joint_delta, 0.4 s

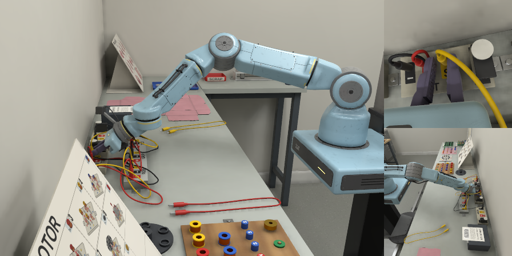R joints 25 74 44 75 -150 30 -83, 842 -33 47, 83 -1 -55, -1 -100 0, 17. Torso joints 530. Base. Camera 711 1105 511, -14 -93 -33, -99 14 2

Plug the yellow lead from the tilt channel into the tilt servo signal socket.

R510482503531495509505501 B500500500
